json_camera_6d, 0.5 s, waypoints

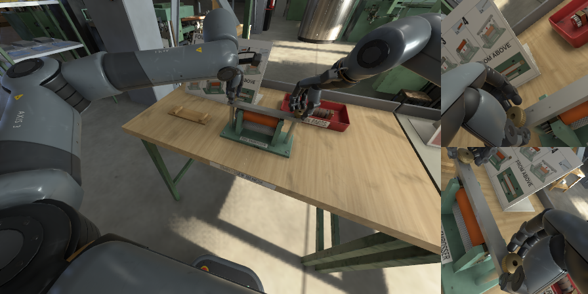R 251 -113 466, 1 68 73, -23 -71 66, 32, tips 17 23 123, 26 71 125, 6 71 124, -15 71 121. L 49 -183 531, 0 68 73, -32 69 -65, 33, tips 17 -21 124, 26 -71 125, 6 -71 125, -15 -71 121. Base. Camera 424, 0 -68 -73
{"right": {"position": [0.251, -0.113, 0.466], "rotation": [-0.974, 0.173, -0.150, -0.228, -0.712, 0.664], "gripper": 0.032, "thumb": [0.017, 0.023, 0.123], "index": [0.026, 0.071, 0.125], "middle": [0.006, 0.071, 0.124], "ring": [-0.015, 0.071, 0.121]}, "left": {"position": [0.049, -0.183, 0.531], "rotation": [0.947, 0.233, -0.223, -0.322, 0.692, -0.645], "gripper": 0.033, "thumb": [0.017, -0.021, 0.124], "index": [0.026, -0.071, 0.125], "middle": [0.006, -0.071, 0.125], "ring": [-0.015, -0.071, 0.121]}, "base": [0.000, 0.000, 0.000]}

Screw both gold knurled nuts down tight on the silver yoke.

{"right": {"position": [0.250, -0.113, 0.466], "rotation": [-0.972, 0.176, -0.153, -0.233, -0.711, 0.664], "gripper": 0.008, "thumb": [0.020, 0.053, 0.113], "index": [0.024, 0.050, 0.119], "middle": [0.006, 0.060, 0.122], "ring": [-0.014, 0.063, 0.121]}, "left": {"position": [0.048, -0.183, 0.531], "rotation": [0.983, 0.139, -0.123, -0.186, 0.723, -0.665], "gripper": 0.007, "thumb": [0.019, -0.044, 0.118], "index": [0.024, -0.055, 0.121], "middle": [0.006, -0.061, 0.123], "ring": [-0.014, -0.062, 0.121]}, "base": [0.000, 0.000, 0.000]}
